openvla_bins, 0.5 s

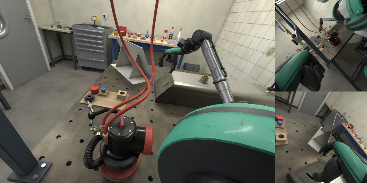R 158 -132 656, -18 76 62, -58 -59 56, 60, tips 15 9 125, 24 84 126, 7 84 125, -10 40 66, -22 39 59. L -441 230 -28, 13 58 80, -56 71 -43, 0, tips 21 -44 80, 17 -47 124, 6 -44 74, -10 -40 66, -22 -38 60. Base. Head -50 28. Camera 444, 11 -83 -55

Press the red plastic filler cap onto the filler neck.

37 145 146 156 67 116 160 128 128 128 128 128 128 128 128 128 128 128 128 128 128 128 128 128 128 128 128 128 0 128 128 128 128 128 128 128 128 128 128 128 128 128 128 128 128 128 128 128 128
